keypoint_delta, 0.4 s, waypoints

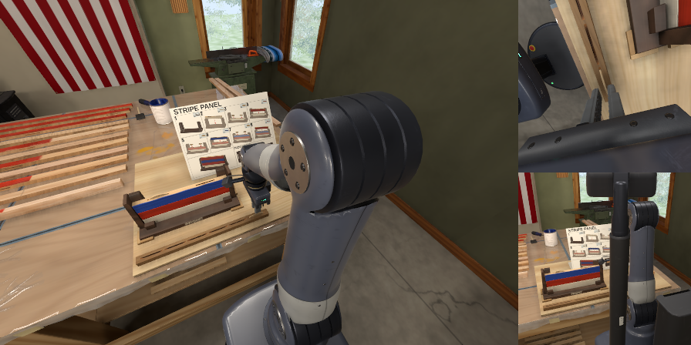R -10 550 391, 0 100 0, -41 0 91, 14. Base. Camera 628, 0 70 71, 100 0 0

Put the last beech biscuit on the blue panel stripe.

R500534500500500500500500500 B500500500
